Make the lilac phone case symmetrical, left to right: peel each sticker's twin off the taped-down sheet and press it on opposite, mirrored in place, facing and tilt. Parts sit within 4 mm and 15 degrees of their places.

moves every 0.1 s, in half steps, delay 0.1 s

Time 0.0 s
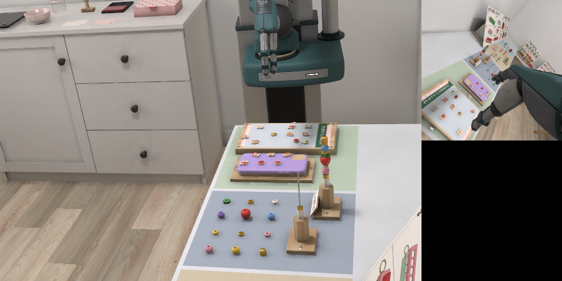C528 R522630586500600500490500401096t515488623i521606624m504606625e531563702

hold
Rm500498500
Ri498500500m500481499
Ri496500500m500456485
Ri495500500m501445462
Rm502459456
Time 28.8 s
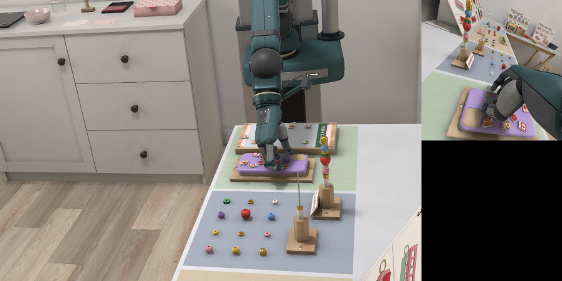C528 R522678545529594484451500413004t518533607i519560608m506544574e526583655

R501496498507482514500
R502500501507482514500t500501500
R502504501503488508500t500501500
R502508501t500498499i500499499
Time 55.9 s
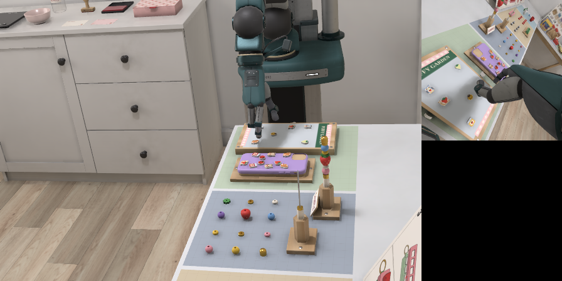C528 R512669585505597525482526405027t566566599i519624612m503592627e526569677

Rt490538475i507515490
Rt487519487i504508492m501518487
Rt492504500i503501499m500499500
Rt496493509i502489509m500451519
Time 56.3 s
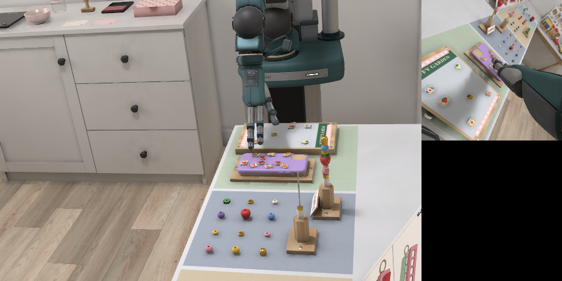C528 R512669585505597525482526405026t557603575i527641600m504647608e526569677

Rt492485515i502480516m501404499
Rt482480516i502477516m501405457
Rt481484510m501444442
Rt485490506
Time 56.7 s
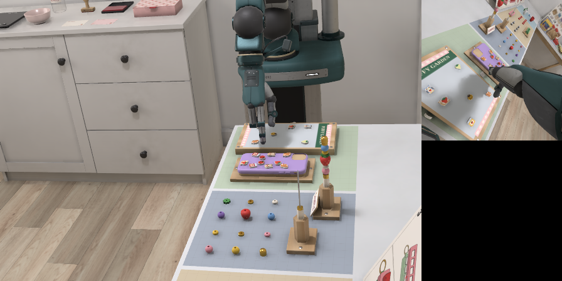C528 R512669585505597525482526405000t540584593i529617618m505541581e526569677

Rt493497500i500493504
Rt498497502m500500493
R500502500t500498500m500501495
R500510500
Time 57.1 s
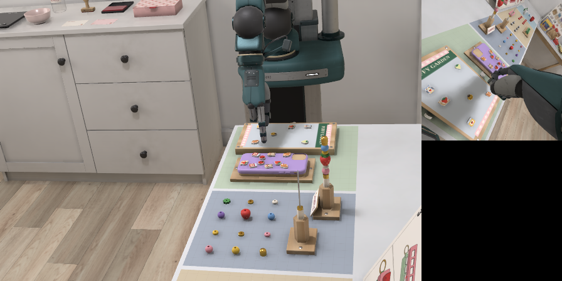C528 R512669585505597525482526405000t533579595i529611622m506540565e526569677

R500520500
R500530500
R500534500
R500534500
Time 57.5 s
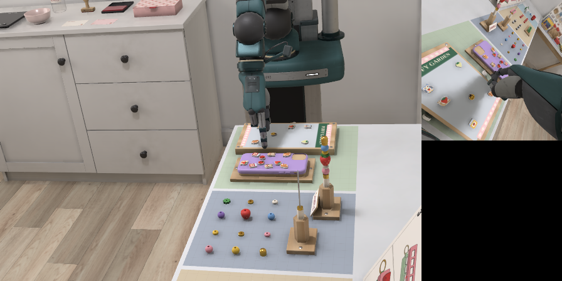C528 R512674585505597526482526405000t533578594i529610622m506540564e525571675

R500528500
R500522500
R500516500
R504508500500498500500
